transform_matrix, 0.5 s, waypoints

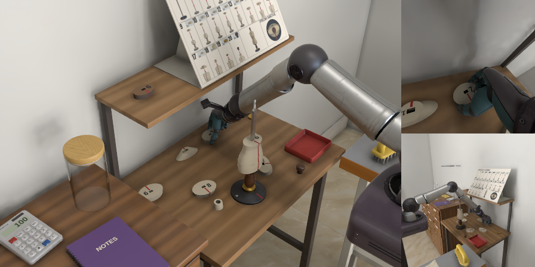R 771 -88 17, 21 23 -95, 74 -67 0, 38, tips 15 10 124, 15 82 125, 6 44 70, -10 40 63, -21 39 56. Base. Camera -146 976 1070, 54 -59 -60, -74 -67 0
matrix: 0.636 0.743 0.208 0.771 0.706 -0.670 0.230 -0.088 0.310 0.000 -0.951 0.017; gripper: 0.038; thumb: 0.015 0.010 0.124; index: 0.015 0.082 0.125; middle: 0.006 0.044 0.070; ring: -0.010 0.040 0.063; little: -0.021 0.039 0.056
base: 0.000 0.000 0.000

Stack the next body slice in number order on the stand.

matrix: 0.609 0.768 0.197 0.716 0.731 -0.640 0.237 -0.080 0.308 0.000 -0.951 0.062; gripper: 0.023; thumb: 0.016 0.022 0.123; index: 0.016 0.070 0.125; middle: 0.006 0.044 0.065; ring: -0.010 0.040 0.059; little: -0.021 0.040 0.053
